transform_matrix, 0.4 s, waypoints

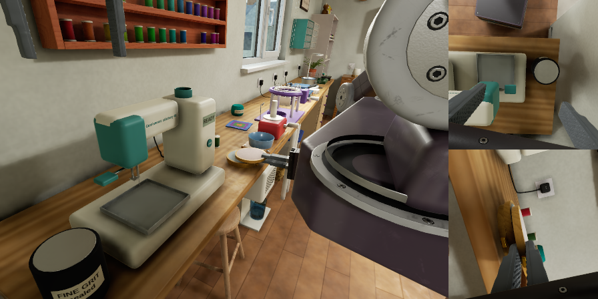R 450 -323 34, 98 20 -5, 5 1 100, 10. L 465 269 427, 0 0 -100, 1 100 0, 110. Camera 71 423 444, 56 -72 -42, -78 -63 4
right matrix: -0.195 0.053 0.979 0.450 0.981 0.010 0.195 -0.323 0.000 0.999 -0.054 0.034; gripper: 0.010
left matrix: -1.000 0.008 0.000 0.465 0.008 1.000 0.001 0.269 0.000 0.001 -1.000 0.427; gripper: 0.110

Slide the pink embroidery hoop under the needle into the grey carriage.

right matrix: -0.283 0.095 0.954 0.428 0.959 0.033 0.281 -0.276 -0.005 0.995 -0.100 0.090; gripper: 0.000
left matrix: -0.968 0.241 0.068 0.480 0.242 0.970 0.000 0.264 -0.066 0.016 -0.998 0.386; gripper: 0.031
